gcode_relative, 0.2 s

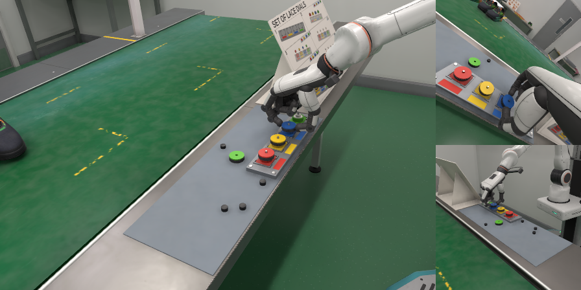R 631 72 23, 4 0 -100, 99 16 4, 20, tips 24 37 155, 24 94 157, 9 62 100, -14 58 89, -30 57 80. Camera 183 839 551, 57 -61 -55, -76 -65 -6

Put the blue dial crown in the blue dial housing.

G91 G1 X0.6 Y0.3 Z5.7 A0.0 B0.0 C0.0 S22.9
M100 (thumb) 0.0 -1.3 0.1
M100 (index) -0.1 2.2 0.1
